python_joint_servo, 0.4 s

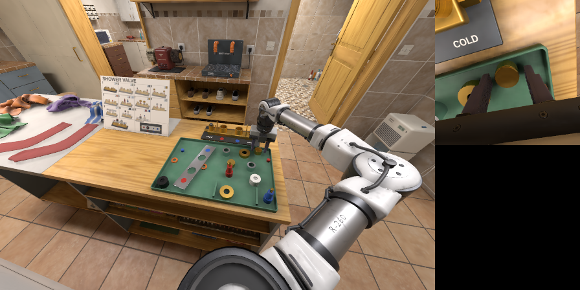R joints 49 102 -94 89 -79 86 40, 801 -45 892, 1 0 -100, -2 -100 0, 49. Torso joints 582. Base. Camera 251 21 1381, 72 19 -67, 25 -97 0
arm.servo_j([0.858, 1.779, -1.648, 1.554, -1.371, 1.493, 0.697])
arm.gripper.move(0.049)
torso.move(0.582)
base.move(0.000, 0.000, 0.000)

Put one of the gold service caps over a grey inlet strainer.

arm.servo_j([0.858, 1.776, -1.651, 1.556, -1.375, 1.489, 0.698])
arm.gripper.move(0.009)
